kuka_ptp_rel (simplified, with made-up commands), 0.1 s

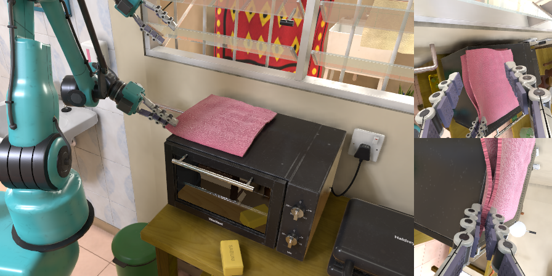R joints -7 25 156 -61 99 13, 397 -358 278, -5 -87 -48, -17 -47 87, 6. L joints -28 31 94 43 64 6, 596 -300 489, 9 -74 -66, -25 -66 71, 61. Torso joints 294. Camera -456 -592 784, 84 12 -54, 15 -99 1

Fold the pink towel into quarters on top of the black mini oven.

R: PTP_REL {A1 0.25, A2 -0.78, A3 -0.56, A4 0.72, A5 -0.42, A6 0.24}
R: GRIP(0.1)
L: PTP_REL {A1 -0.01, A2 0.04, A3 0.05, A4 -0.01, A5 -0.01, A6 0.01}
